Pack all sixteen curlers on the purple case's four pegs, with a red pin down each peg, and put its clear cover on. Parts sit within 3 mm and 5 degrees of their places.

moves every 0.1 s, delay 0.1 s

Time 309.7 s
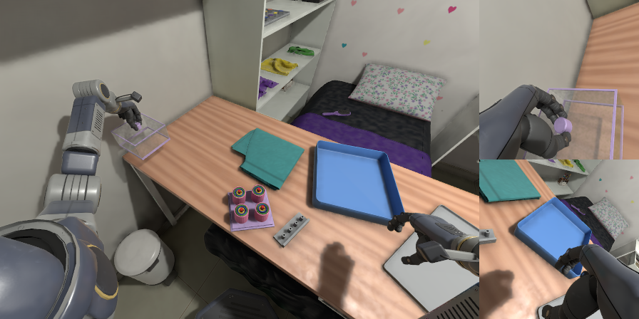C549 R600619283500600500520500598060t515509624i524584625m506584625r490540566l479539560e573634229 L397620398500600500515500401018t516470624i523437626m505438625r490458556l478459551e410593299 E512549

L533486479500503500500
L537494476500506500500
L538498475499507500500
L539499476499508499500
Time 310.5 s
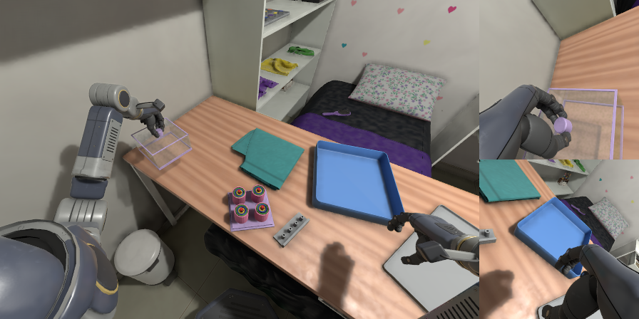C549 R600619283500600500520500598060t515509624i524584625m506584625r490540566l479539560e573634230 L428615380500600500496500400018t515470624i523437626m505438625r490457556l478459551e410605290 E512549

L538499476500509499500e507511495
L538498476500509499500e507510496
L538499476500509500500t501477492m500511496l500499500e507508497
L538499476500509500500
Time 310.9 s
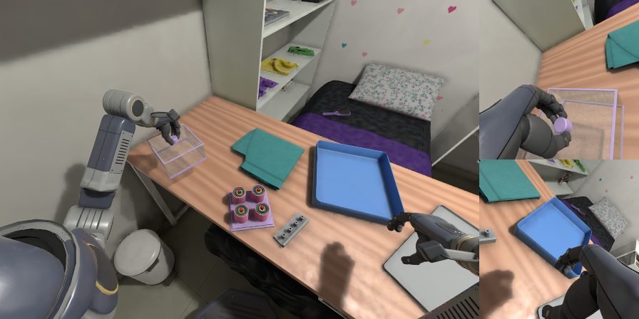C549 R600619283500600500520500598060t515509624i524584625m506584625r490540566l479539560e573634230 L444615370500600500482500402018t515470624i523437626m505438625r490457556l478459551e413610288 E512549

L538499476499509500500
L538498476499509500500
L538499476500509500500
L537499476500509500500t502479492m500511495
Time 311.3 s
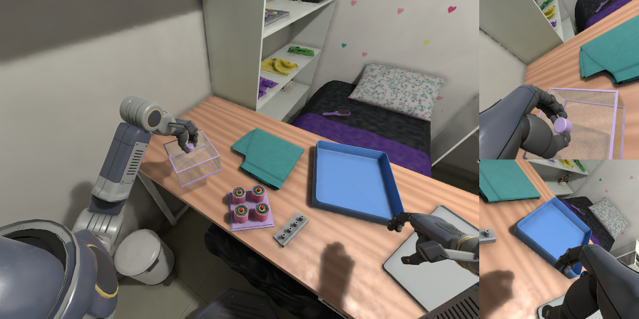C549 R600619283500600500520500598060t515509624i524584625m506584625r490540566l479539560e573634230 L461615360500600500469500405018t515470624i523437626m505438626r490457556l478458551e417613287 E512549

L537499476500508499500e507502503
L537499476500508499500t502479493
L537499476500509500500
L537499476499509500500t502478492
